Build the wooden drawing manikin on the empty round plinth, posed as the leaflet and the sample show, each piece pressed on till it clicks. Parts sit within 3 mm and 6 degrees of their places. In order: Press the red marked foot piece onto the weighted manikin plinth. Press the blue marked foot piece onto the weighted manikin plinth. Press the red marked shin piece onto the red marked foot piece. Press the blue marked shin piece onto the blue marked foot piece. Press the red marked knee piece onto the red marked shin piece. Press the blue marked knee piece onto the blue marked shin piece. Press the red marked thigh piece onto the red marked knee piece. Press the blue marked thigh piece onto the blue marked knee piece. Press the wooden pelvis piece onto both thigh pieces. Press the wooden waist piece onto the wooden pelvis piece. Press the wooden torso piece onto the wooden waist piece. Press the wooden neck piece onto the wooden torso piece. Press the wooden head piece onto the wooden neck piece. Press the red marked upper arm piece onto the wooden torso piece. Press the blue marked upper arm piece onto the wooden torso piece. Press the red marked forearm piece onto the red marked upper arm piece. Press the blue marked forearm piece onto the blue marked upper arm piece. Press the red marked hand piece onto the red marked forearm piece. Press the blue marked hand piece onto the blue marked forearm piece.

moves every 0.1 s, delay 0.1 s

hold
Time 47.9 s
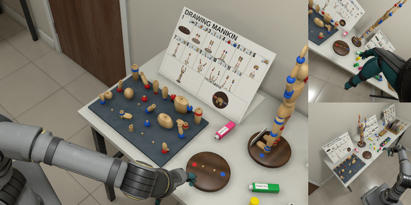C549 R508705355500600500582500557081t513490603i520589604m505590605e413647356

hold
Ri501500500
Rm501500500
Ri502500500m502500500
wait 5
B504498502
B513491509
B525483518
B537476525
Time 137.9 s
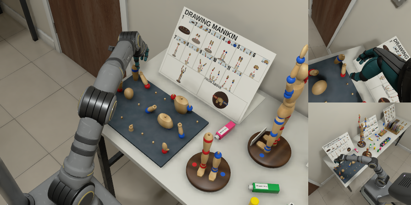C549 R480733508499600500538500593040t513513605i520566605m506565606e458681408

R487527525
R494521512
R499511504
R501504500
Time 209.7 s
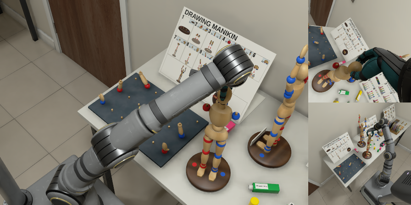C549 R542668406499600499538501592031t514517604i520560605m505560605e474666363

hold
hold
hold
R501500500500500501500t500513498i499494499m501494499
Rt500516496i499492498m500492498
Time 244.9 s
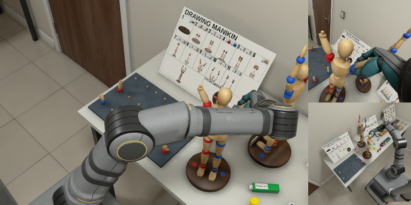C549 R553681401465590527541488591011t514527604i520550606m506551605e484637350

Rt500498500i500502500m500502500
Rt500498500i500503500m500503500
R500501500t500497500i500503500m500504501
R504491498t500492500i500510499m500508500
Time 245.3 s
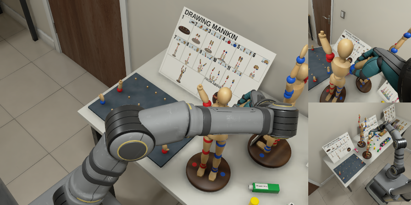C549 R553682401465590527541488591017t514524604i520553606m506553605e484637350

R508479494t499491500i499509499
R515465489t499495501i500505500
R519454486t499500500m499502500
R522446484500502500500t500502500i500499500
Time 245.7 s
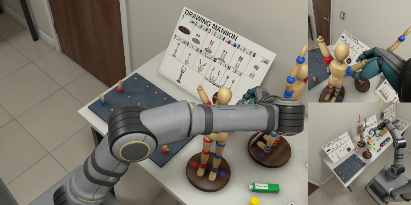C549 R556673398465590527540489591032t513516604i520561605m506560605e488639350

R522445484t500502500
R515455489500502500500
R507467496500502500500
R502474501500502500500
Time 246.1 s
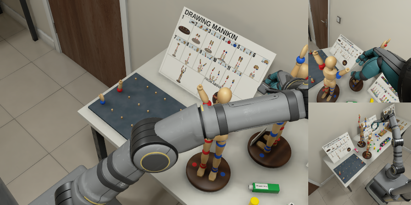C549 R563655393466590527542489590029t513518604i520560605m505560605e499647348

R499480502e528533496
Re520525496
R499497500500500500500
hold
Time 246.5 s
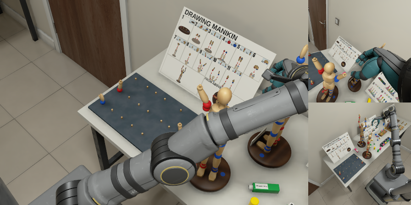C549 R563649394467590527544489589029t513519604i520560605m505560605e506656347

hold
hold
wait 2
R496500507e479475507
R490501511500501500500
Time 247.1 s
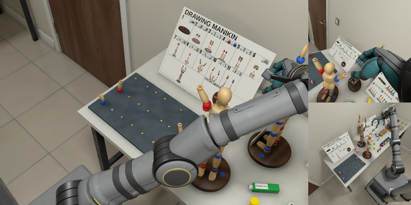C549 R562649394466590527544489589029t513519604i520560605m505560605e505654348

R484502514
R475506522499502499500
R466511532499503499500
R457515540499503499500
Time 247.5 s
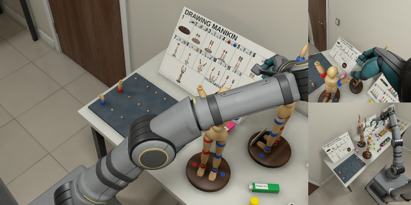C549 R556650401467590528545489589029t513519604i520560605m505560605e488639352

R453518542499504499500
R455521543498504499500
R456523543498504499500
R456525542498504499500
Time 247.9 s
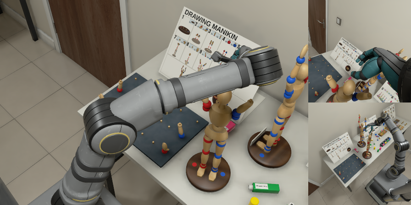C549 R538658418470591528550490586029t513519604i520560605m505560605e470631350

R456527541499504498500
R457528541499505498500
R458529541499505498500
R459531540498505499500
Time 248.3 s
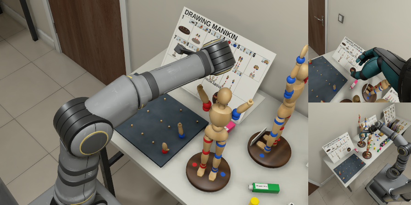C549 R524667432473592528554490584029t513519604i520560605m505560605e462628348

R460532539498505499500
R460534539499505499500
R460534539499505498500
R461536539499505498500
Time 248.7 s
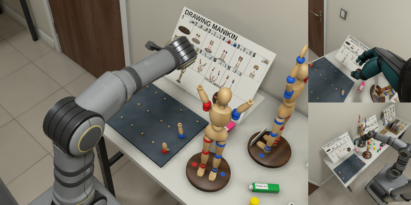C549 R507681448477593528559491580029t513519604i520560605m505560605e460628350

R462536538499505498500
R462538538499505499500
R463538537499506499500
R463540537499506499500
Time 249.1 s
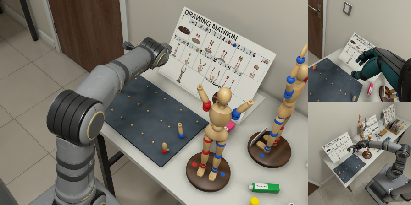C549 R495693461480594527564491577029t513519604i520560605m505560605e460630358

R464541536499505499500
R465542535499505499500
R467543534499505498500
R468545534500505498500
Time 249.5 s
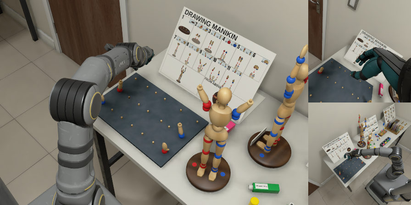C549 R481708474483595526568492573029t513519604i520560605m505560605e454636373

R469546533500505498500
R471548532500504499500
R473550530499504499500
R477551528499504499500
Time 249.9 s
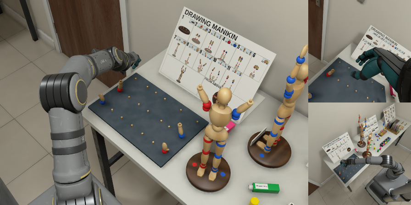C549 R470726486486596526572491569029t513519604i520560605m505560605e443649388

R480551525500504499500
R487544519
R493534512500502500500
R498519506
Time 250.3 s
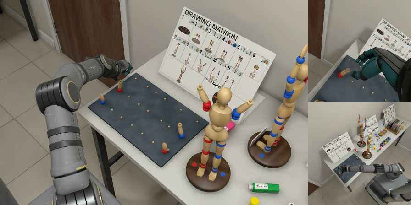C549 R463743495489596526574491566029t513519604i520560605m505560605e437664396

R500508502
hold
hold
hold
hold
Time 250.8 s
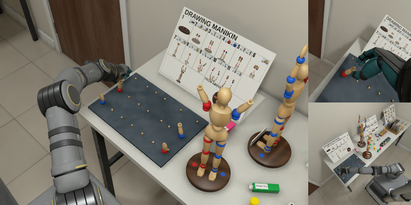C549 R462747496488596526575491566029t513519604i520560605m505560605e437666397

hold
R502499499
hold
R501499499
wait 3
R500505501500498499500
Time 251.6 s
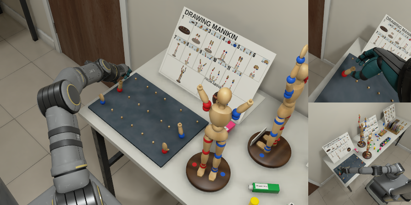C549 R462747496488596526575491566029t513519604i520560605m505560605e437666397

R499512502500497499500
R498521504500496498500
R497526506500496498500
R497528507
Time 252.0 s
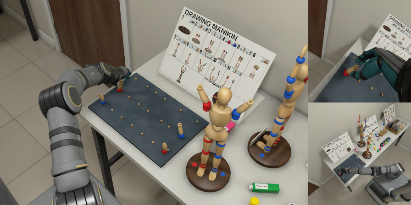C549 R461753497489596525572490569029t513519604i520560605m505560605e437671399

R498527506t500502500i500498500m500498500
R499521505t500503500i500499500m500499500
R499515503t500505499i500498500m500498500
R500508502t500501500i501500500m501500500
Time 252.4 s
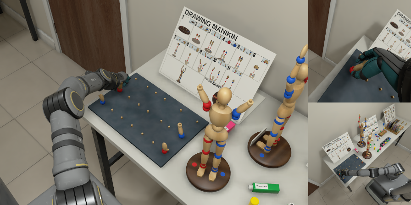C549 R460761500490596525571490570025t513521604i520559605m505559605e437679402

Rt500504500i500498500m500498500
Rt500499500
Rt500502500
Ri500498500m500499500
Rt500504500i500496500m500496500
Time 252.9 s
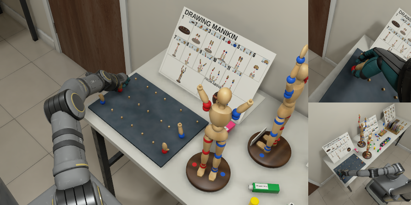C549 R460763500490596525571490570022t513523604i520557605m505557605e437680402

Ri500496500m500496500
Rt500503500i500495500m500496500
Rt500499500i500495500m500496500
Ri500495500m500496500
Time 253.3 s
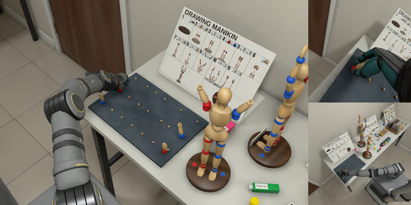C549 R460763500490596525571490570015t513526604i520552605m505553605e437680402

Ri500495500m500496500
Ri500495500m500495500
Ri500495500m500501500
Ri500495500m500501500
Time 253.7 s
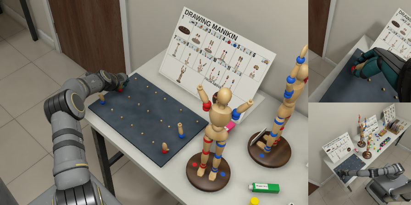C549 R460762500490596525571490570012t513524604i520547605m505549606e437680402

Rt500504499i500499499m500498499
R500498499t500505499i499499499m500496499
R501489499i499500499m500497499
R502477498m500497499
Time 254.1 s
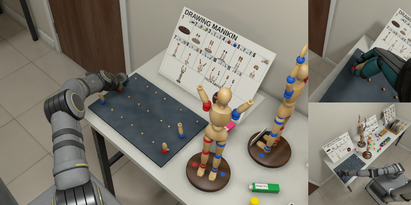C549 R460762500490596525571490570009t513526604i520544605m505549605e437679402

R507463492500499500500m500496499
R512454484500498500500
R519450475500497500500
R523451469500496500500
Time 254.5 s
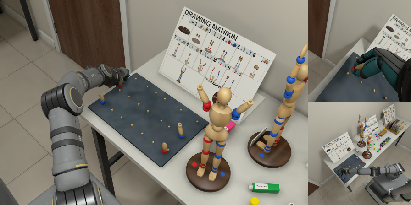C549 R463749496489596525570489571008t513526604i519544605m505549606e438665397

R527454465500496500500
R528456463499496500500
R529457462499496501500t500504499i500499500
R529457462499495500500m500496498
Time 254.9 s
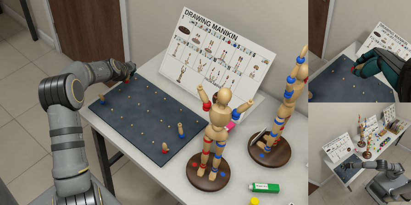C549 R472732484488596525566489574008t513526604i519544605m505549606e446647385

R530457462499495500500t500505499i500498500
R529457461499495500500
R530457461500495500500
R530457461500494500500
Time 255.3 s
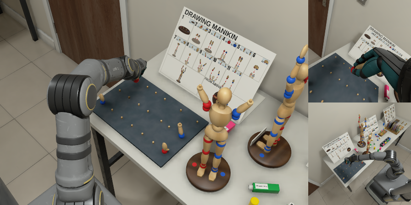C549 R484715468486596524561489578008t513526604i520543605m506548606e457635369

R530457462500494500500
R530456462499494500500
R529457462499495501500
R529457462499494501500
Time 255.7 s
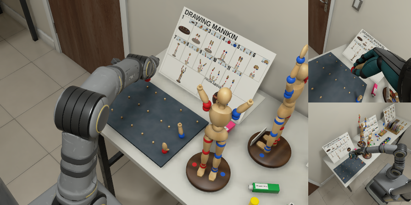C549 R493701456486596523556489582007t513526604i520543605m506548606e461629353

R529457463500494501500
R529456463500494500500
R530456463500495500500
R530457462500495500500
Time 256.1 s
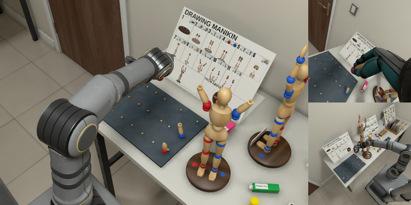C549 R503686442484596522551489585007t513526604i520543605m506548606e455627345

R530457462500495501500
R530457462500495501500
R531457462499495501500
R531459462499496500500
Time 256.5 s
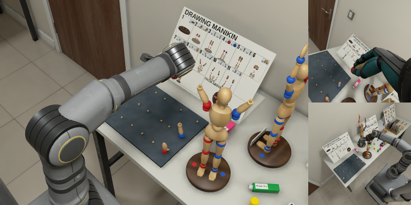C549 R513670428482596521546489588007t513526604i520543605m506548606e454627342

R531463461500497500500
R529471462500497500500
R523488471
R515503482
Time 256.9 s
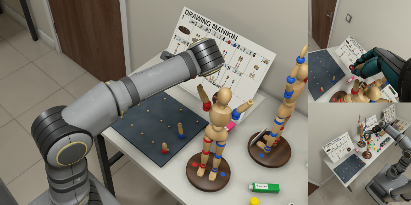C549 R524658414482596520542489590007t513526604i520543605m506548606e457627342

R507509492
hold
R501501500
hold
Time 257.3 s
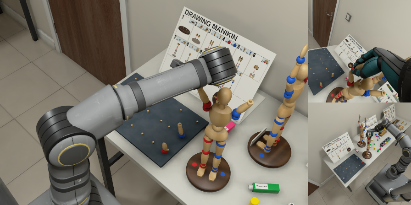C549 R526660411482596520541489590007t513526604i520543605m506548605e457627342

hold
R501500500500499500500
hold
R501502502500496500500
R501503504500494500500
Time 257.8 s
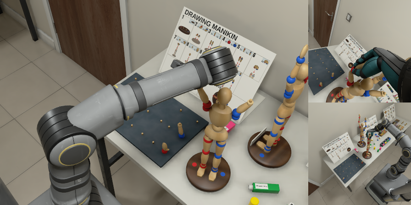C549 R526660411481596519540489591007t513526604i520543605m506548605e458627342

R501504504500494500500
R501505502
R500506500
R500506500
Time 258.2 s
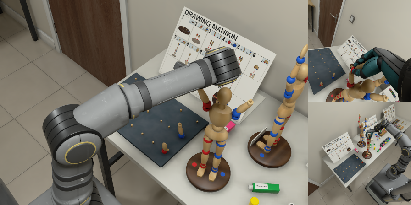C549 R526662412480596518535489593007t513526604i520543605m506548605e460628343

R501505500
R501505500
hold
hold
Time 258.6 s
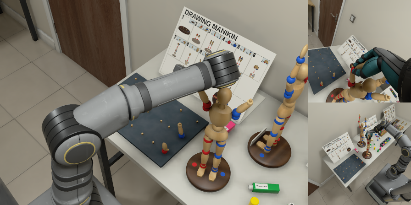C549 R526663412480596518535489593007t514526604i520543605m506548605e460628343

hold
R502503500
R502504500
R502506500
R502507500
R502507500
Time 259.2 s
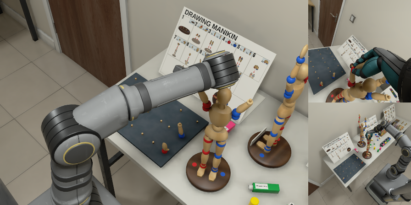C549 R526664412481596519535489593008t514526604i520543605m506549605e460628343

R502507500
R503507500
R503508500
hold
hold
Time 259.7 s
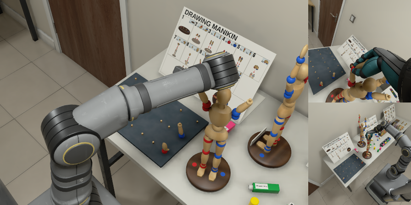C549 R526664412481596519535489593008t515527604i520544605m506550606e460628343

hold
hold
Rt498504499i499497498m499493497
R503508500
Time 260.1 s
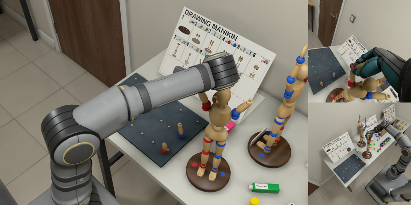C549 R526664412481596519535489593008t515527604i520544605m506549606e460628343

hold
R503508500t498505499
R503508500
hold
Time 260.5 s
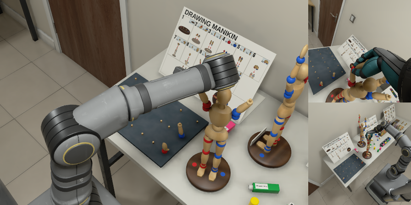C549 R526664412481596519535489593008t515526604i520544604m506549605e460628343

hold
Rt498507499i499498500m500495499
R503509500
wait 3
R503501500t499503499i500498499m499497499
R503502500t500501500i500499500m500499500
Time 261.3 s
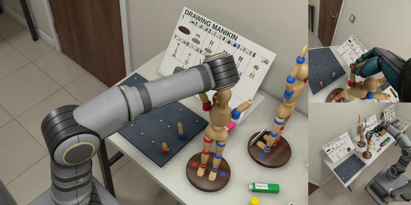C549 R526664412481596519535489593008t515527604i520545606m506550606e460628343

Rt500499500i500501500m500501500
R501501499t500498500i500502500m500502500
R503493498t500497500i500503500m500503500
R505481496t500497500i500503500m500503500
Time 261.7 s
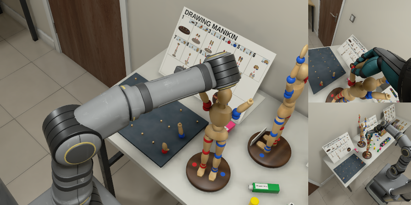C549 R527664412480596518535489593012t516525604i520547606m506552606e460628343

R506466498t499492500i499511500m500508499
R501459502499501499500t498494500m500506499
R488472518498502498500t498497500
R473491534498504497500t498501500i500503500m500501500
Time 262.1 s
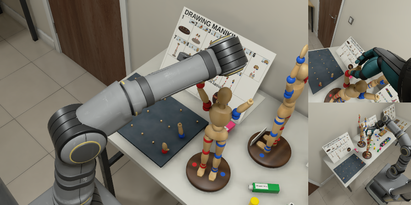C549 R527651413482597517536490593027t514519604i519557606m506559605e462628344

R463508545497504496500t499500500i501503500m500502500
R461516547497505495500t499499500
R461520547497505494500
R462522546497506493500
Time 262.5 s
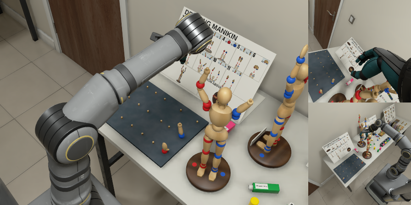C549 R511657432489598514541492591029t513519604i520560606m506560605e456627344

R464526545496506493500
R468532542496506493500
R476542535496506493500
R484551527496507493500
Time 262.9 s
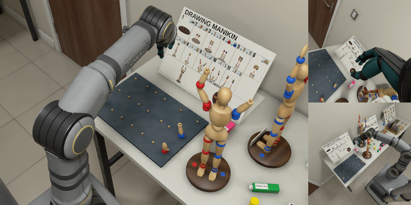C549 R501667445498600509547493588030t513518604i520560606m506561605e457628347

R495558515496507493500
R504561506496507493500
R511561499496507493500
R514561495496507493500
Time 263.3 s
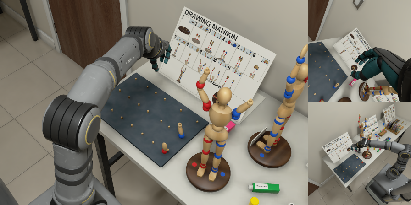C549 R502692448508600503555493583030t513518604i520560606m506561605e460629351

R515561494496507493500
R515561493496506494500
R515561493496506494500
R516561493496506494500
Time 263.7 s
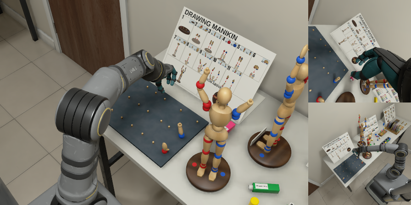C549 R507712446515599497560493580030t513518604i520560606m506561605e464631359

R516561494497506494500
R516560493497505494500
R515558494497505494500e510521534
R515554494498504495500
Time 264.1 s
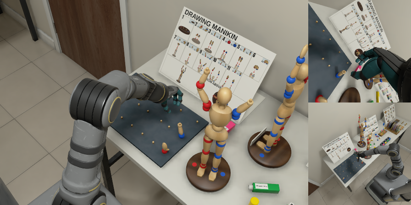C549 R513737443522597490566492575030t513518604i520560606m506561605e467637371

R512544495499503496500
R509532496499502498500
R505517498
R503507499
